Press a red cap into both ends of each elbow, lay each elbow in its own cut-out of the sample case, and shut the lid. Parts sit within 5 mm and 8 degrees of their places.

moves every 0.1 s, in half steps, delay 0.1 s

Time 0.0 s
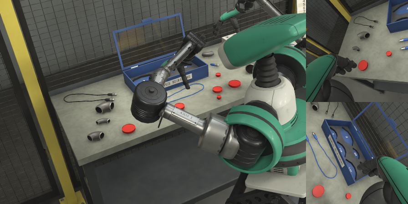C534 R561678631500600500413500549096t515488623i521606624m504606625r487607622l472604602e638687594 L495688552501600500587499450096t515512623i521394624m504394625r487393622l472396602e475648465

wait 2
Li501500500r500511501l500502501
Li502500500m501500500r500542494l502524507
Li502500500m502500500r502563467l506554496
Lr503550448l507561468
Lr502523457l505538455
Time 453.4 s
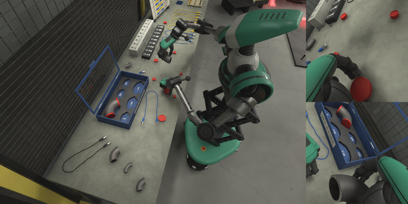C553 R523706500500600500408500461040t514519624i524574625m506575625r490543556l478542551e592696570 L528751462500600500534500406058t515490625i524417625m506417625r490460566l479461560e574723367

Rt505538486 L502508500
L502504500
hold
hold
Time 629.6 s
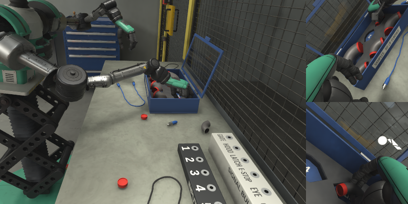C526 R541606469528596494596472507013t512535623i524562626m507564627r490543556l478542551e438568415 L468565539500600500406500533032t515477625i524429625m506430625r490460566l478461560e392545609

hold
hold
Rt502514495i498493498m500492497
Rt500501500i500500501m500499500
R500502500t500499500i500501500m500501500
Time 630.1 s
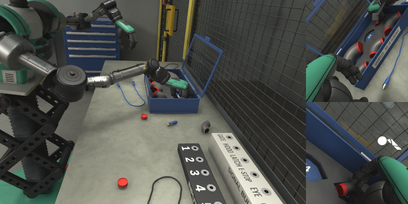C526 R541606469529596494596472507015t512534623i524562626m507565627r490543556l478542551e437568415 L467565539500600500406500533032t515477625i524429625m506430625r490460566l478461560e392545609

Rt500499500i500502500m500502500
Rt500499499i500503499m500502499
Rt500499500i500503500m500503500
Rt502495500i500506499m500506499r500499502l500499503
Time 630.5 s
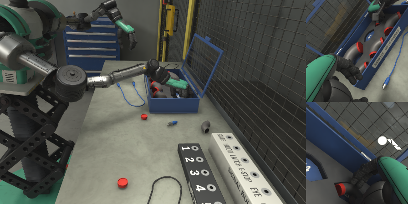C526 R541606469529596494596472507019t512532623i524565626m507567627r490543556l478542551e438568416 L468565539500600500406500533032t515477625i524429625m506430625r490460566l478461560e392545609

Rt503494501m499504499r500498506
Rt503493502i500502500m499501499r500499505l501498506
Rt503492502m500498499r500499503l500499504
Rt504492502i500498500r500500502l500500503
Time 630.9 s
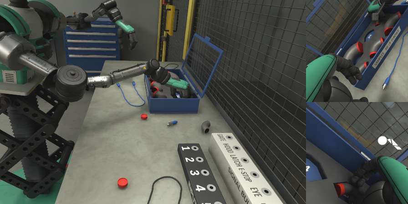C526 R541606469528596494596472507024t513531623i524569625m506570626r490541561l479540555e438568416 L468565539500600500406500533032t515477625i524429625m506430625r490460566l478461560e392545609

Rt504491502m500498500r500500502l500500502
Rm500499500r500500502
R497502503t503490502r500500502
R495496502r500500502l500500501
R492490503t503489501
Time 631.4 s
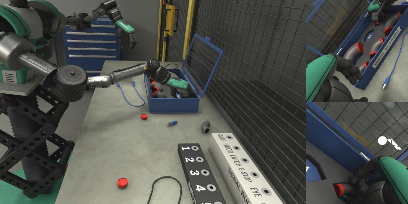C526 R541606469528596494596472507023t515529624i524568625m506568625r490541564l478540558e438568416 L468565539500600500406500533032t515477625i524429625m506430625r490460566l478461560e392545609

R491474501t502489501r500499501
R488450502t501489501r500499501l501499501
R492430494t500493501
R497418486500504500500t498503500
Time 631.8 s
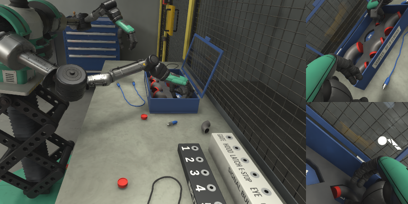C526 R539599469528596494596472507034t517519625i524568625m506568625r490540566l479539559e438565413 L468565539500600500406500533032t515477625i524429625m506430625r490460566l478461560e392545609

R503424462501510503500t498507499
R501444434504518506500t498507499e500472470
R502464406506526507500e493478458
R502484390506530507500e488488456
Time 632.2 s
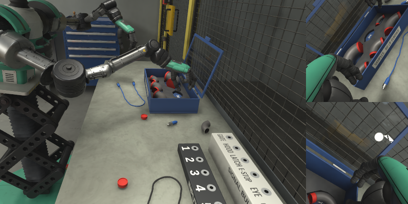C526 R539586461526596494596474499029t516524625i524568625m506568625r490540566l479539560e439561410 L468565540500600500406500533032t515477625i524429625m506430625r490460566l478461560e392545609

R501498382505532509500e486494460
R502500380505532509500e486492462
R502500380505532509500
R502502380505534509500
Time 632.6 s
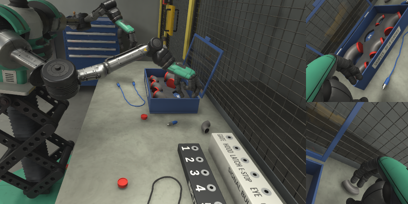C526 R539584434519598493594480473027t515525624i524568625m506568625r490540566l479539560e435559399 L468565539500600500406500533032t515477625i524429625m506430625r490460566l478461560e392545609

R501502382505534509500
R502502384505532509500
R503500399504528506500
R500500426502520505500
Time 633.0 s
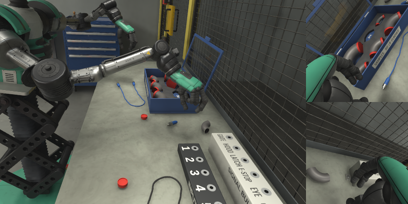C526 R538584412512599494587487453027t515525624i524568625m506568625r490540566l479539560e433557395 L468565539500600500406500533032t515477625i524429625m506430625r490460566l478461560e392545609

R500498457501512503500
R501498483
hold
hold
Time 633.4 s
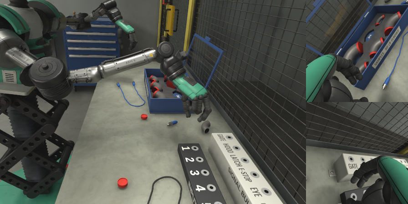C526 R538584401509599494582490444027t515525624i524568625m506568625r490540566l479539560e433556394 L468565539500600500406500533032t515477625i524429625m506430625r490460566l478461560e392545609

B499497505
B497489518
B494477536
B492467551
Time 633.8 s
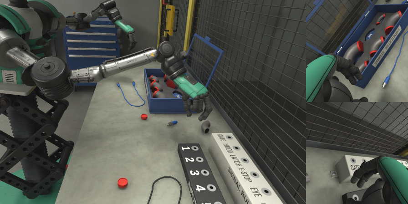C526 R541584405509599494584489447027t515525624i524568625m506568625r490540566l479539560e437556394 L465565541500600499405500530032t515477625i524429625m506430625r490460566l478461560e385545606

B492461559
B492461560
R502502501 B492465554
B494474541
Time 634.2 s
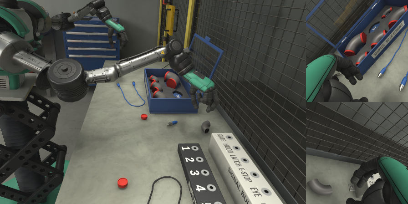C526 R551584420510599496592489462027t515525624i524568625m506568625r490540566l479539560e450556393 L453565541500600500401500513032t515477625i524429625m506430625r490460566l478461560e363545592

L498502506500500500500 B497486523
hold
L500502506
hold
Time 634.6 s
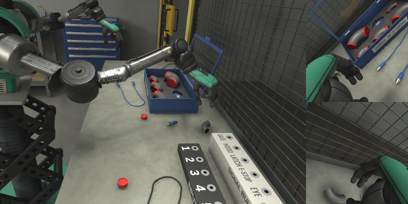C526 R553584426510599497594489468027t515525624i524568625m506568625r490540566l479539560e453556393 L449565541500600500400500508032t515477625i524429625m506430625r490460566l478461560e358545589

hold
hold
hold
hold
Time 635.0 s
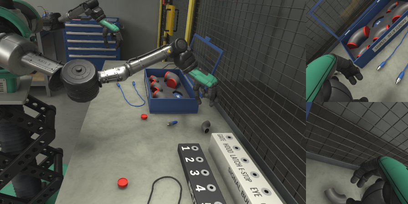C526 R553584427510599497594489468027t515525624i524568625m506568625r490540566l479539560e453556393 L449565541500600500400500508032t515477625i524429625m506430625r490460566l478461560e358545589

R499500502t500499500i499501500m500501500
R500512500t500495500i500506500m500505500
R503528499m500505500
R504548500i500504500
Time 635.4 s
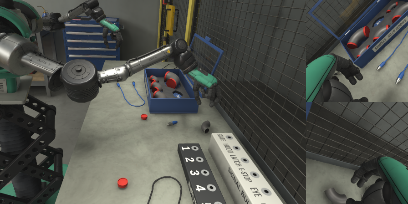C526 R553586427510599497594489468033t515523624i524571625m506571625r490540566l479539560e453557393 L449565542500600500400500508032t515477625i524429625m506430625r490460566l478461560e358545589

R504562500
R504564500
R504554500
R504544500
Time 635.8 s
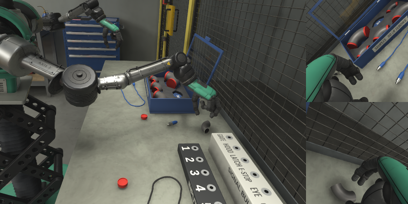C526 R554597427510599496594490468037t515521624i524573625m506573625r490540566l479539560e452561394 L449565542500600500400500508032t515477625i524429625m506430625r490460566l478461560e358545589

R503540499
R503536499
R503530499
R501522498
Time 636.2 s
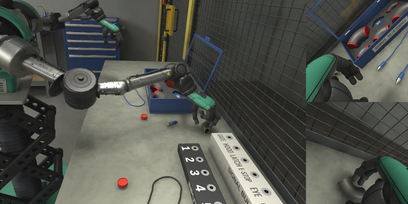C526 R555606426510599497594489468037t515521624i524573625m506573625r490540566l479539560e452564396 L449565542500600500400500508032t515477625i524429625m506430625r490460566l478461560e358545589

R500516500
R500508500
hold
hold
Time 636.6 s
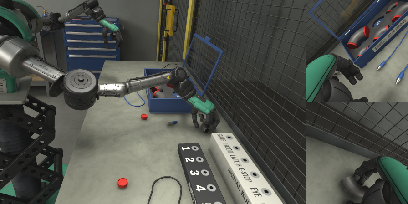C526 R556609426510599497594489468037t515521624i524573625m506573625r490540566l479539560e451564396 L448565542500600500400500508032t515477625i524429625m506430625r490460566l478461560e358545589

R500500500
R500494500t501499500
R501492498
hold
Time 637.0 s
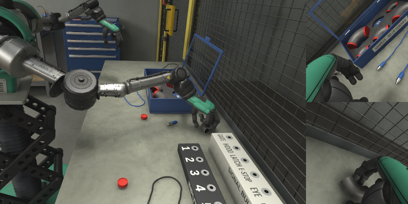C526 R556609426510599497594490468038t515521624i524573625m506573625r490540566l479539560e451564396 L449565542500600500400500508032t515477625i524429625m506430625r490460566l478461560e358545589

hold
hold
hold
hold
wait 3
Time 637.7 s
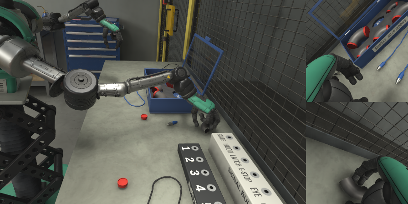C526 R556608426510599497594489468038t515520624i524573625m506573625r490540566l479539560e451564396 L449565542500600500400500508032t515477625i524429625m506430625r490460566l478461560e358545589

R501500498t500505500i500496500m500495500
hold
Ri500496500m500495500
Rt500504500i500495500m500494500
Rm500494500
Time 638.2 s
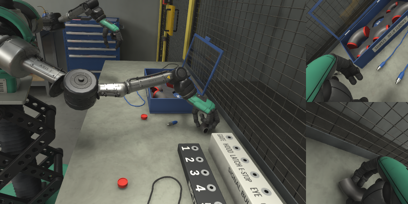C526 R556608426510599497594489468029t516525624i524569625m506568626r490540566l479539560e451564396 L449565542500600500400500508032t515477625i524429625m506430625r490460566l478461560e358545589

Rt499499500i500498500m500500499
Rt500507498i500498499m500497498r500500499l500500499
Rt501515496i499495498m499494497r500500497l500500497
Rt502521494i499492498m499491497
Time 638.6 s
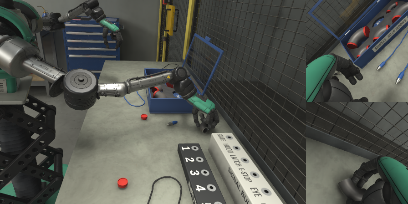C526 R556608426510599497594489468026t515526624i524567625m506566625r490540565l479539558e451564396 L449565542500600500400500508032t515477625i524429625m506430625r490460566l478461560e358545589

Rt502519495m499491497r500500497l501500497
Ri499491498m500490497r500500497l501501497
hold
Rr500500497l500500498
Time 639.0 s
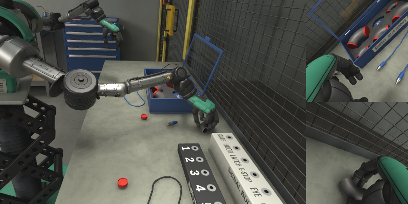C526 R556608426510599497594489468024t516527624i523567625m506566625r491540561l479540555e451564396 L449565542500600500400500508032t515477625i524429625m506430625r490460566l478461560e358545589

Rr500500497l500500498
hold
hold
R500486500r499501498l500501499
R498472499
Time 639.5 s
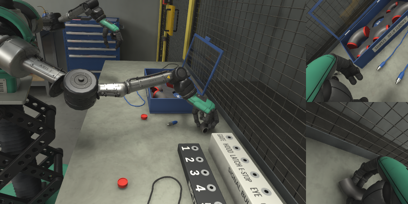C526 R556607426510599496594489468024t516527624i523567625m507565625r491540558l479540553e452564396 L449565542500600500400500508032t515477625i524429625m506430625r490460566l478461560e358545589

R498450499500498500500
R494436500500494500500r500502499l500501499e503476482
R480434496500484500500e495478459
R463446489500472500500
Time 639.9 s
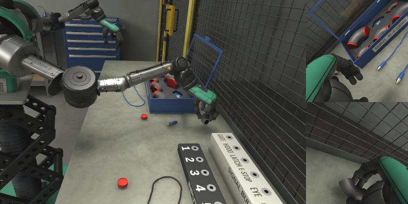C526 R554596426511599497596489473024t516527624i523567625m507565625r490542556l478542551e451560391 L449565542500600500400500508032t515477625i524429625m506430625r490460566l478461560e358545589

R450468486500458500500
R441484485501450503500
R435496484501446503500
R435500484502444501500
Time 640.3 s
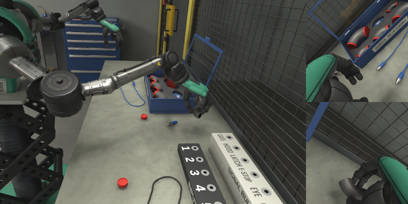C526 R544591424511599500599489502024t516527624i523567625m507565625r490542556l478542551e446560378 L449565542500600500400500508032t515477625i524429625m506430625r490460566l478461560e358545589

R434502486502444501500
R435502484502446501500
R435502484502446501500
R435504484499446502500
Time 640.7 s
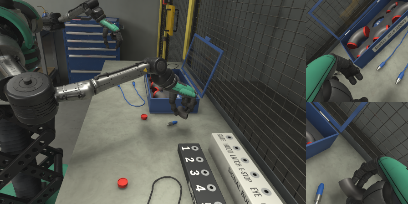C526 R530592421510599504591489541024t516527624i523567625m507565625r490542556l478542551e435556363 L449565542500600500400500508032t515477625i524429625m506430625r490460566l478461560e358545589

R437502485499446502500
R438502483502444501500
R438502483502444501500
R438506483502446501500t500519495r500501499
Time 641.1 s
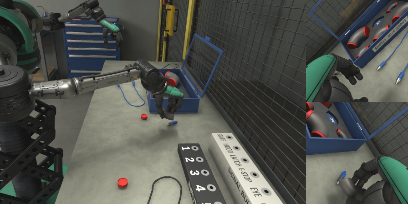C526 R515593418507599507563490577024t516527624i523567625m507565625r490542556l478542551e425548353 L449565542500600500400500508032t515477625i524429625m506430625r490460566l478461560e358545589

R441518486502448501500
R444532488501454503500
R461546490501466503500
R477556493501478503500
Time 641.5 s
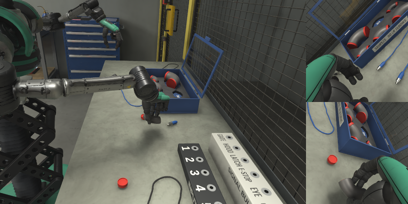C526 R504597416504599509537490592024t515527624i523567625m507565625r490543556l478542551e422545351 L449565542500600500400500508032t515477625i524429625m506430625r490460566l478461560e358545589

R489550495
R496536500
R498522499
R498512499
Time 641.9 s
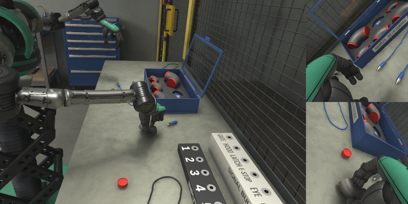C526 R502607415503599510531490594024t515527624i523567625m507565625r490543556l478542551e422548351 L449565542500600500400500508032t515477625i524429625m506430625r490460566l478461560e358545589

R500504500
R500502500
hold
hold
Rt501510498i500496499m500495499 L507502494500506500500t500503500i500498500m501497500
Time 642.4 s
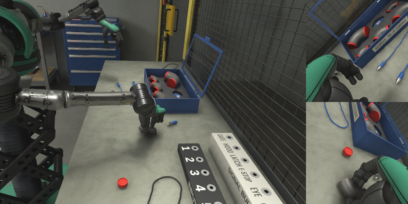C526 R502608415503599510531490594024t515527624i523567625m507565625r490543556l478542551e422548351 L449565542500600500400500508032t515477625i524429625m506430625r490460566l478461560e358545589

R500500500t500499500i500499500m500499500 L517506490500514500500
R500500500i500501500m500501500 L528512484500526500500i500498500
Rt500499500i500502500m500502500 L538518477500536500500m500499500
R500498500t500499500i500503500m500502500 L544520473500540500500
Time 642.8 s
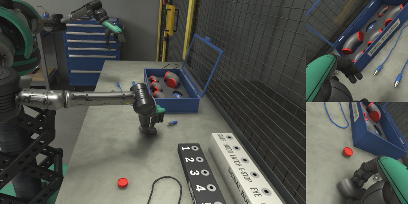C526 R502608415503599510531490594028t515525624i524568625m507567626r490543556l478542551e422548351 L454568538500600500403500525037t515479625i524427625m507427625r490460566l478461560e364548588

R500496500t500498500i500503500m500503500 L546518473500540500500
R500490500t500495500i500504500m500506500r500499504l500500502 L546518473500540500500
R499482497t500496500r500499503l500499503 L544520473501540498500
R499462497m500503499r500498507l501497504 L544520473501540498500
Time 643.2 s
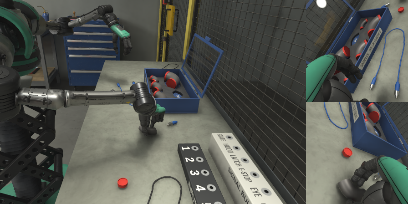C526 R502607415503599510531490594035t515522625i524572625m507572626r490542558l478542552e422548351 L463571533499600500413499550038t515479625i524427625m507427625r490460566l478461560e372550585

R498442499r500499504l501498505 L544518473500540500500
R494424508500502500500l500500503 L544518473500540500500
R489416521498506499500r500500502l500500503 L544518473500540500500
R476418547497512501500 L544518473498540499500
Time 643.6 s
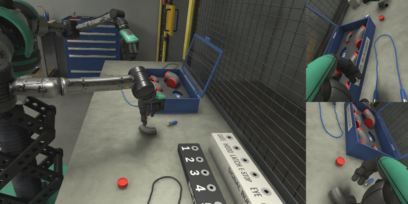C526 R501594416503599510532490594038t515520624i524573625m507573625r490541562l478540557e421543350 L472576527499600500432499573038t515479625i524427625m507427625r490460566l478461560e384553578

R464426572497518503500r500500502 L544518473499542497500
R455438589497524503500r500500502l500500501 L544520473501542498500
R450446601496526505500e523520514 L544520473501540498500
R448450604496528505500 L544518473500538500500
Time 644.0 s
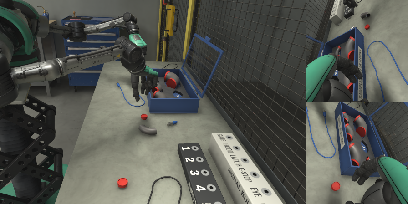C526 R493579432503600506546494589038t515520624i524573625m507573625r490541565l479539559e421541350 L482580521500600500458500591038t515479625i524427625m507427625r490460566l478461560e396554568

R448450604494528504500 L541518474502538501500
R449454602495528502500 L532512481503530499500
R453456598497526503500 L521508487501520498500
R462464575497520503500 L509504495
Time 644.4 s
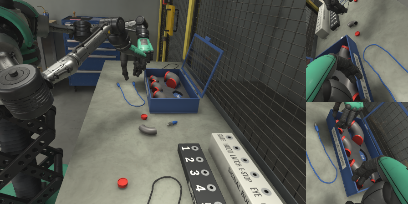C526 R483569454501600501563498577038t515520624i524573625m507573625r490541565l478539559e433550359 L490583516500600500481500598038t515479625i524427625m507427625r490460566l478461560e408550555

R472476551497514501500 L503500499
R486488524
R495494507 L501498498500500500500
hold
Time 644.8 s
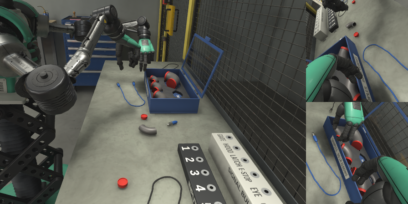C526 R478565463501600500570500572038t515520625i524573625m507573625r490541565l478539559e443554371 L491583516500600500483500599038t515479625i524427625m507427625r490460566l478461560e410549552

hold
hold
hold
B500499497
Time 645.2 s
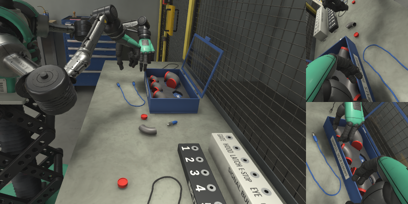C526 R478565463500600500570500572038t515520625i524573625m507573625r490541565l478539559e443554371 L491583516500600500483500599038t515479625i524427625m507427625r490460566l478461560e410549552

B500495487
B500490472
B499486458
B499482447
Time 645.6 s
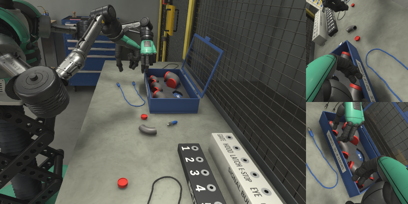C526 R479565450500600500575500566038t515520625i524573625m507573625r490541565l478539559e437554361 L496584502500600499491501600038t515479625i524427625m507427625r490460566l478461560e418549544

B499479437
L498498499 B499477430
B498476427
B498476427
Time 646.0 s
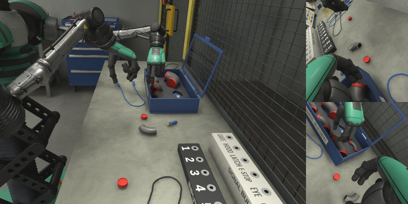C526 R478565421500600500585500552038t515520625i524573625m507573625r490541565l478539559e424554344 L503583469500600500508500600038t515479625i524427625m507427625r490460566l478461560e431549527

B499477429
B499479435
B499481445
B499485456
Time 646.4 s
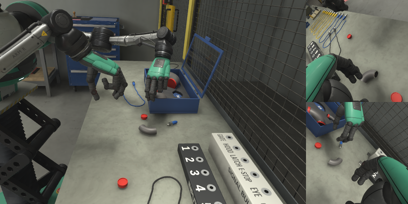C526 R469565384500600500595500533038t515520625i524573625m507573625r490541565l478539559e395554319 L504584426500600500529500596038t515479625i524427625m507427625r490460566l478461560e448549495

B500490470
B500495485
hold
hold
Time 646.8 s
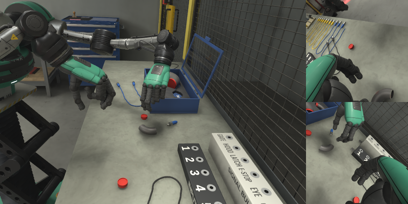C526 R465565376500600500596500527038t515520624i524573625m507573625r490541565l478539559e388554314 L502583415500600500535500594038t515479625i524427625m507427625r490460566l478461560e450549487

hold
hold
hold
hold
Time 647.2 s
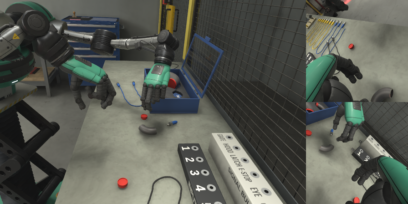C526 R465565376500600500596500527038t515520625i524573625m507573625r490541565l478539559e388554314 L502583416500600500535500594038t515479625i524427625m507427625r490460566l478461560e450549488

hold
L497514501
L496532500
L495552502
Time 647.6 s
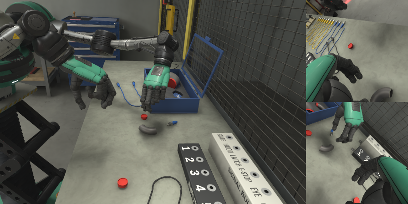C526 R465565376500600500596500527038t515520625i524573625m507573625r490541565l478539559e388554314 L502586416500600500535500594038t515479625i524427625m507427625r490460566l478461560e450550488

L494566504500498500500
L494568504
L497562503
L497550501
